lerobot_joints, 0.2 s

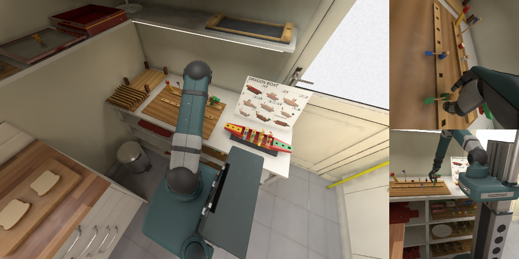R joints 74 53 96 0 -29, 221 -578 885, -29 -5 -96, 62 -77 -15, 18, tips 15 24 124, 16 70 126, 6 44 74. Torso joints 730. Base. Head -65 55. Camera -29 107 1671, 24 -52 -82, -91 -42 0
{"j1.pos": 74.1, "j2.pos": 52.9, "j3.pos": 95.7, "j4.pos": -0.1, "j5.pos": -29.3, "grip.pos": 19, "thumb_x.pos": 15.1, "thumb_y.pos": 23.6, "thumb_z.pos": 124.2, "index_x.pos": 15.5, "index_y.pos": 70.0, "index_z.pos": 125.6, "middle_x.pos": 6.3, "middle_y.pos": 43.7, "middle_z.pos": 74.4, "t1.pos": 729.6, "forward.pos": 0.0, "left.pos": 0.0, "turn_left.pos": 0.0, "pan.pos": -65.0, "tilt.pos": 55.1}

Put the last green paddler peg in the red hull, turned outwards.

{"j1.pos": 74.5, "j2.pos": 54.7, "j3.pos": 95.4, "j4.pos": -2.0, "j5.pos": -29.1, "grip.pos": 19, "thumb_x.pos": 15.3, "thumb_y.pos": 24.0, "thumb_z.pos": 124.9, "index_x.pos": 15.5, "index_y.pos": 70.2, "index_z.pos": 125.6, "middle_x.pos": 6.3, "middle_y.pos": 43.7, "middle_z.pos": 74.4, "t1.pos": 729.6, "forward.pos": 0.1, "left.pos": 0.0, "turn_left.pos": 0.0, "pan.pos": -65.0, "tilt.pos": 55.1}
